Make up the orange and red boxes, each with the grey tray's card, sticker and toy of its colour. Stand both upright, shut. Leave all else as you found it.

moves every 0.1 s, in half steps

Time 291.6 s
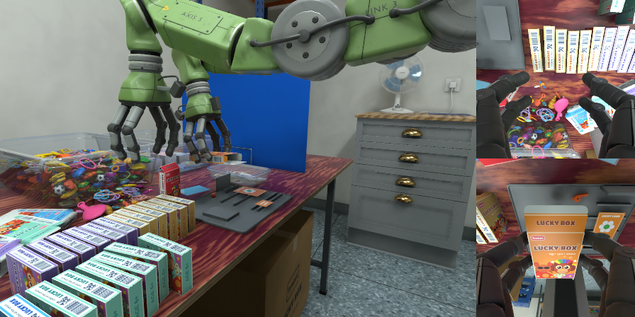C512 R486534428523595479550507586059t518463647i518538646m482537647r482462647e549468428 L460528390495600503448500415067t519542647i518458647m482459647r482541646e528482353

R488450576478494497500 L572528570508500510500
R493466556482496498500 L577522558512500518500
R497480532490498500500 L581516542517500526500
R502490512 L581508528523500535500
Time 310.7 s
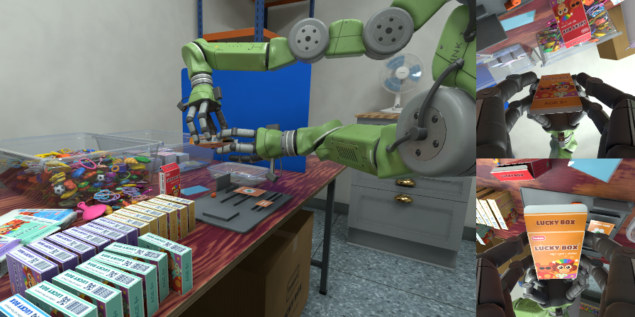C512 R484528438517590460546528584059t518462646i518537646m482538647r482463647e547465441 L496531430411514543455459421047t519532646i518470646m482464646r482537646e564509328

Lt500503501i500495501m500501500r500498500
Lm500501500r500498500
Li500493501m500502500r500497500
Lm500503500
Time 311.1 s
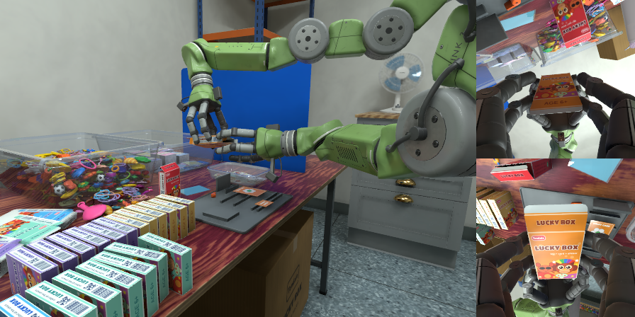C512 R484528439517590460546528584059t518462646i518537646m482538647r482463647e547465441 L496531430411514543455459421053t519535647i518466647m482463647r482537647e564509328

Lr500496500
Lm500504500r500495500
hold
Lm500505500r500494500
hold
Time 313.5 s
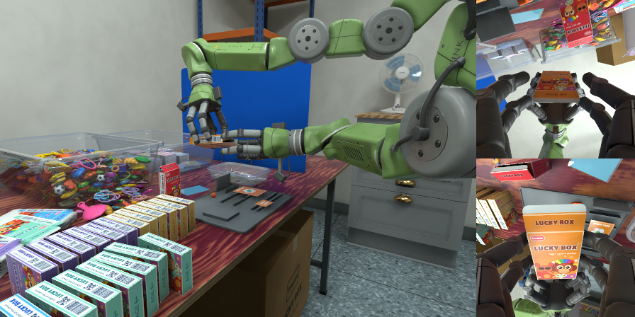C512 R484528438517590460546528584059t518462646i518537646m482537646r482463647e547465441 L500530429411514544454470417067t519542647i518459646m482459647r482541646e564509326

hold
hold
Lt500494500i500506500m500505500r500494500
L502496500502498498500t500489500i500511500m500511500r500489500
Lt500488500i500512500m500512500r500488500
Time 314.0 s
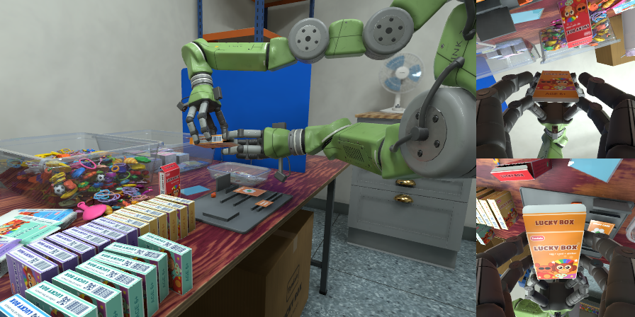C512 R484528438517590460546528584059t518462646i518537646m482537646r482463647e547465441 L500530429411514543454471416053t519535647i518465647m482465647r482535646e563509326

Lt500488500i500512500m500512500r500488500
Lt500489500i500511500m500512500r500488500
Lt500491497i500513497m500513496r500488497
Lt500487496i500518495m500519494r500482495
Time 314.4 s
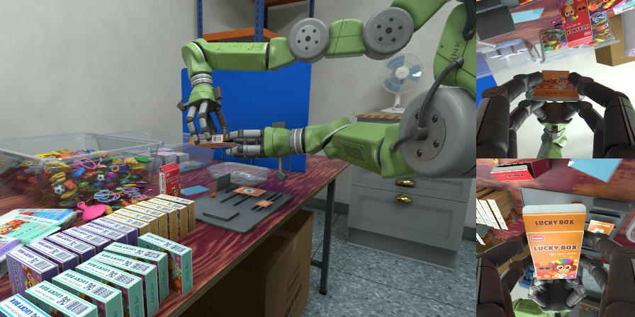C512 R484528438517590460546528584059t518462646i518537646m482537646r482463647e547465441 L500530429411514543454471416026t519521645i518479645m482479645r482521645e563509326

Lt500487496i500517495m500518494r500483495
Li500513496m500513496r500487496
Lt500507503i500491504m500490504r500509504
L500500500i500487505
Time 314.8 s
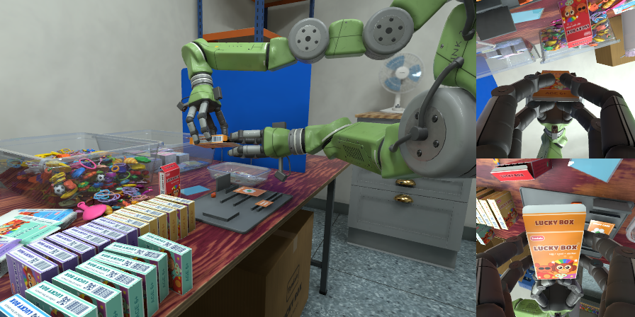C512 R484528438517590460546528584059t518462646i518537646m482537646r482463647e547465441 L500530429411514543454471416012t519515645i518488644m482488644r482513644e563509326

L498502500
L496504500m500494502
L494504502m500494502r500507502
L494502502m500493502r500508502
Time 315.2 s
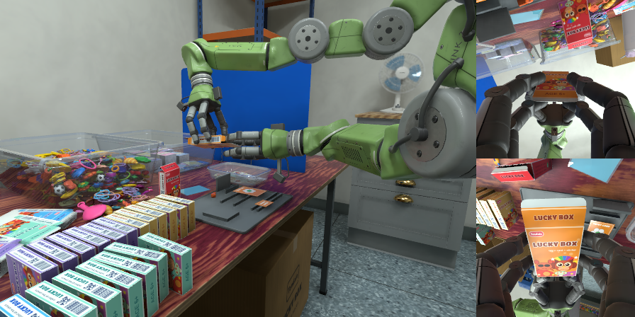C512 R484528439517590460546528584059t518462646i518537646m482537646r482463647e547465441 L499531429411514543454471416026t519521646i518479647m482481646r482519646e564509326

Lm500494502r500507502
L506498498
L512492496m500501500r500499500
L514468502
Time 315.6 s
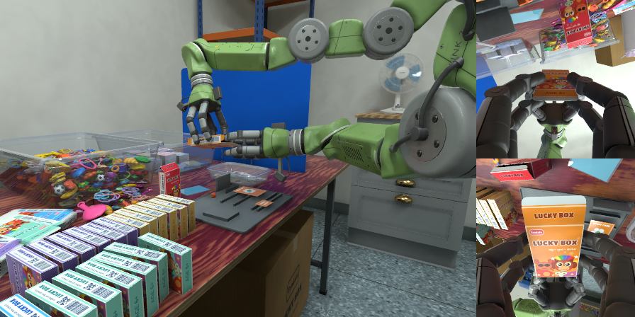C512 R484528438517590460546528584059t518462646i518537646m482537646r482463647e547465441 L500530429411514543454471416026t519521646i518479647m482477647r482523647e563509326

L512448510
L508460510
hold
hold
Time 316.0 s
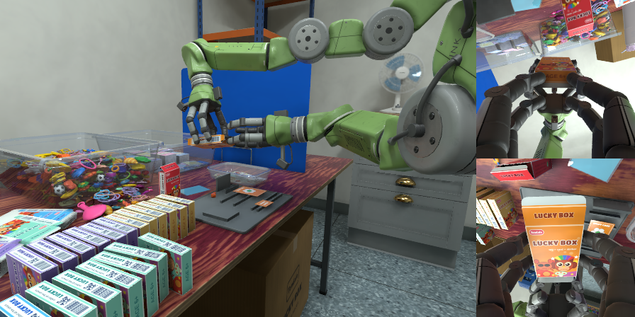C512 R484528439517590460546528584059t518462646i518537646m482537646r482463647e547465441 L501523430411514543454471416026t519521646i518479647m482478647r482522647e563509327

hold
hold
hold
L502498500
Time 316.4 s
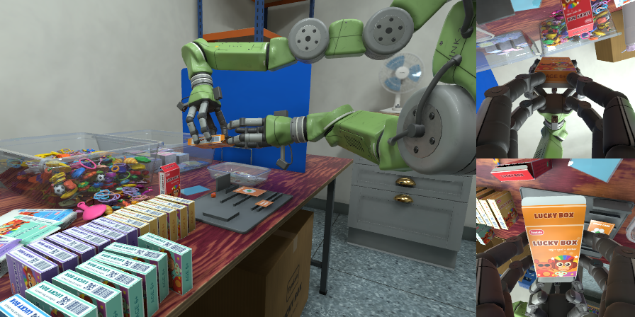C512 R484528438517590460546528584059t518462646i518537646m482537646r482463647e547465441 L501523430411514543454471416026t519521646i518479647m482478647r482522647e563509327

hold
hold
hold
L502506496500500498500
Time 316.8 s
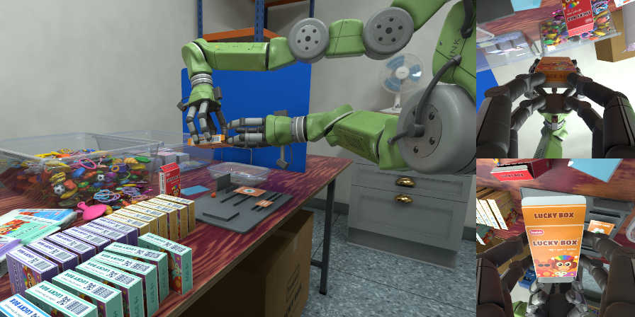C512 R484528438517590460546528584059t518462646i518537646m482537646r482463647e547465441 L501523430411514543454471416026t519521646i518479647m482478647r482522647e563509327

L502514494498498494500
L504520492
L504522490
L502524490
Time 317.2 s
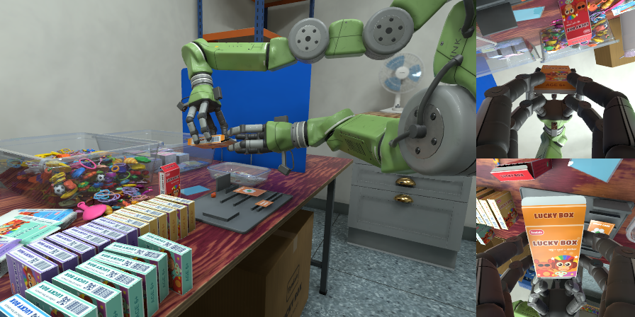C512 R484528438517590460546528584059t518462646i518537646m482537646r482463647e547465441 L501528429411517542454471416026t519521646i518479647m482478647r482522647e563509326

L502524492
L502520492
L502516494
L500510496
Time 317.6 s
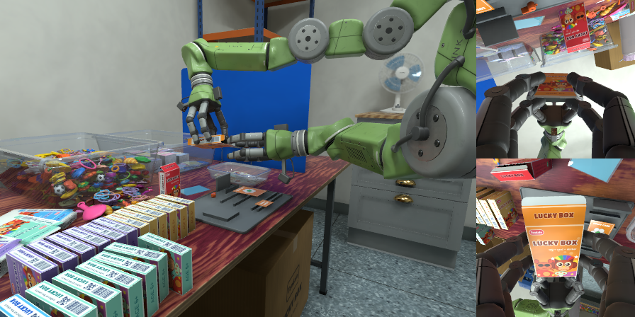C512 R484528438517590460546528584059t518462646i518537646m482537646r482463647e547465441 L501532427411517542454471416026t519521646i518479647m482478647r482522647e563509325

L500506498
L502502498
hold
L504490502
